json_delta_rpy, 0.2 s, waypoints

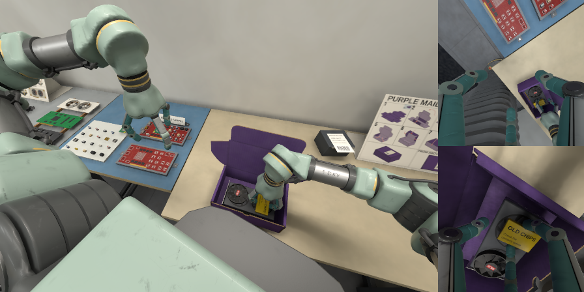R 388 27 52, 0 0 -100, -98 -20 0, 60, tips 0 -51 147, 31 14 149, -26 14 148. L 287 363 306, 0 0 -100, 98 21 0, 93, tips 0 54 146, 47 -27 147, -47 -27 146. Base. Head 31 49. Camera 92 42 641, 56 33 -76, 51 -86 0

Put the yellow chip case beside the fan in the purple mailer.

{"right": {"position": {"x": 0.0, "y": 0.1, "z": -0.4}, "grip": 0.49, "thumb": {"thumb_x": 0.0, "thumb_y": -0.1, "thumb_z": -0.2}, "index": {"index_x": 8.0, "index_y": 5.0, "index_z": 0.0}, "middle": {"middle_x": -9.0, "middle_y": 5.0, "middle_z": 0.0}}, "left": {"position": {"x": 0.2, "y": -0.2, "z": 0.0}, "thumb": {"thumb_x": 0.0, "thumb_y": 0.2, "thumb_z": 0.0}, "index": {"index_x": -0.5, "index_y": 0.5, "index_z": -0.6}, "middle": {"middle_x": 0.7, "middle_y": -0.1, "middle_z": -0.2}}}
